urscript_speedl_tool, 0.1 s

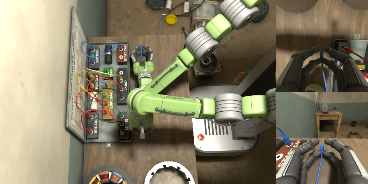R -7 1238 641, -9 28 96, 100 -1 9, 12, tips 18 -14 147, 18 14 147, -18 8 146, -18 -9 147. L -8 1194 264, 0 99 -14, -100 0 -2, 12, tips 18 14 147, 18 -14 147, -18 -9 146, -18 9 146. Base. Camera 1274, -2 94 33, 100 2 0

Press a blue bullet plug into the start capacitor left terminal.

speedl(in_tool([0.093, 0.001, -0.007, -0.37, -0.57, 0.75]), a=5) # right
rq_move(231) # right
set_thumb([0.000, 0.000, 0.000]) # right
set_index([0.000, 0.000, 0.000]) # right
set_middle([0.000, 0.000, 0.000]) # right
set_ring([0.000, 0.000, 0.000]) # right
speedl(in_tool([-0.003, -0.001, -0.003, 0.00, 0.00, 0.00]), a=5) # left
rq_move(229) # left
set_thumb([0.000, 0.000, 0.000]) # left
set_index([0.000, 0.000, 0.000]) # left
set_middle([0.000, 0.000, 0.000]) # left
set_ring([0.000, 0.000, 0.000]) # left
set_base([0.000, 0.000, 0.00])
